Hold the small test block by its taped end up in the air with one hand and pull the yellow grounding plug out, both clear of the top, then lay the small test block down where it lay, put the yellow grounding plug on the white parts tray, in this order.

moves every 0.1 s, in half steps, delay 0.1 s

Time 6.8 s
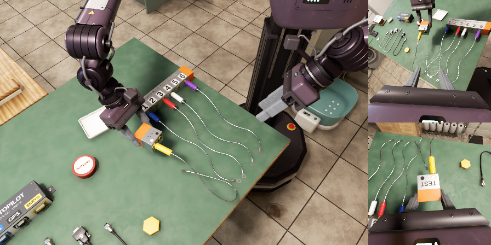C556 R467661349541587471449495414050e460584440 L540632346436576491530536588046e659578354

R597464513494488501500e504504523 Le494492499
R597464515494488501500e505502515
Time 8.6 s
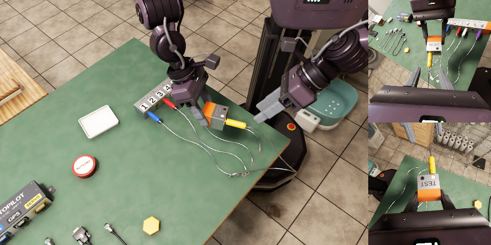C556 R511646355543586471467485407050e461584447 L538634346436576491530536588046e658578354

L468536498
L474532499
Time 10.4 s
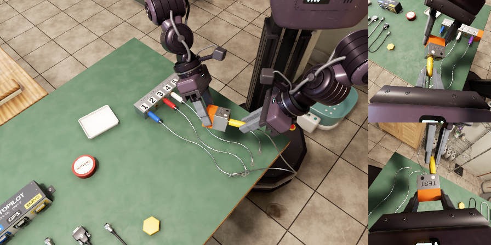C556 R512647353537578450470459414050e464584459 L531644345442581512533511594014e645583353

R485494503495502503500 L522500494505500495500
R486496509522502494500 L522500492477500504500
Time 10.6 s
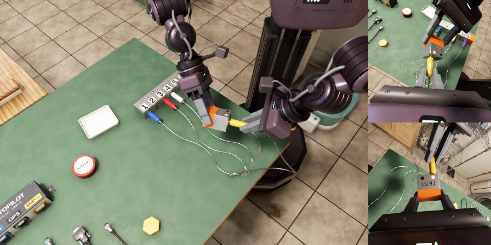C556 R512647352533573441473447419050e466584464 L532644345445581522533497594014e642583353

R488496510533502490500 L522500490464500507500
R488496510537504489500 L523500488462500509500
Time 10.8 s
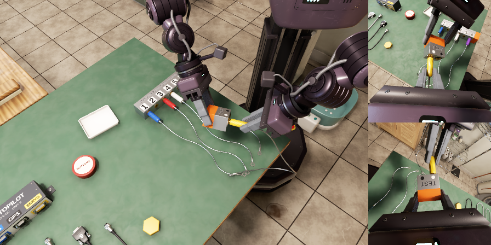C556 R513647353537578449472457414050e465584461 L532644345442581512532509594014e645583353

R487494512539504489500 L523500488462502509500
R486494511539504489500 L522500490462502509500
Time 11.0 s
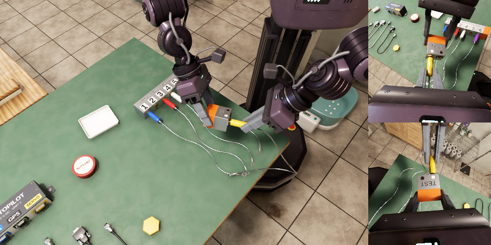C556 R513647353540582460470471409050e463584454 L532644345438579501531524592014e649583353

R486496511537504489500 L522500490462500509500
R487494512537504489500 L522500490462500509500
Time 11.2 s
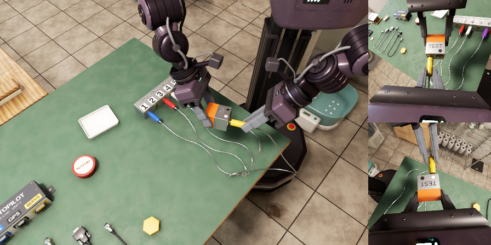C556 R513646354544585472469485406050e461584447 L532643344434575490530538588014e652584353

R487494512539504489500 L522498490462500509500
R488494510535502491500 L525498489468500506500
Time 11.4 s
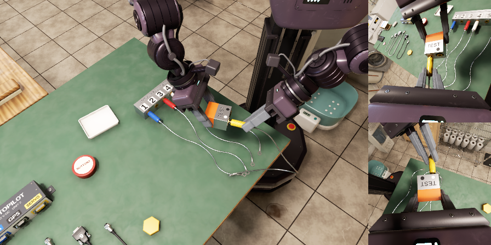C556 R513646354549586484469500405050e460584440 L532643344431569480528551581014e655584353

R486498507506504499500 L524500491494500499500
R483500505480504510500 L524502493520500490500
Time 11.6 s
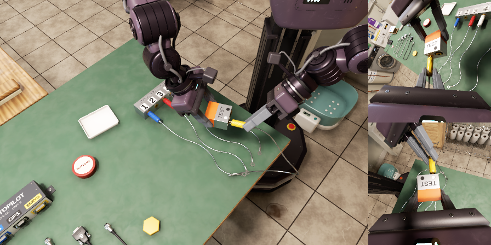C556 R514646354552585492469510405050e460584433 L533643344429566474526559577014e656585353

R480498506467504514500 L524500494531498486500
R481498504464502515500 L524500494534498484500
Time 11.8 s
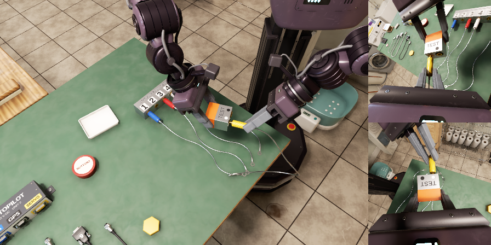C556 R514646354548586482468498405050e460584437 L533643344431570483529549582014e656585353

R481500502464502515500e511504565 L526502493534498482500
R482500500464502515500 L526504491536496483500
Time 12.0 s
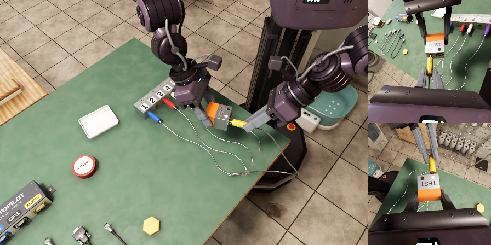C556 R513646354544585470469483407050e461584445 L533643344434575493531536588014e654584353

R480498498464504515500 L524502491536498483500
R480498500466504516500 L526502493534498480500
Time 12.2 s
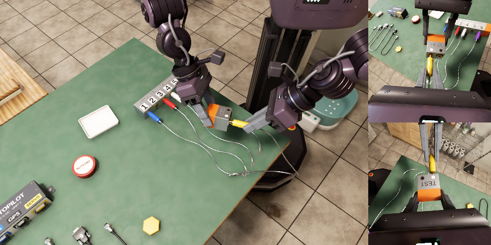C556 R513647353540581458470469410050e462584452 L534643344438578504533521592014e652584353

R479498502464502515500 L525502495534498480500
R479496502469502512500 L525502495530498483500
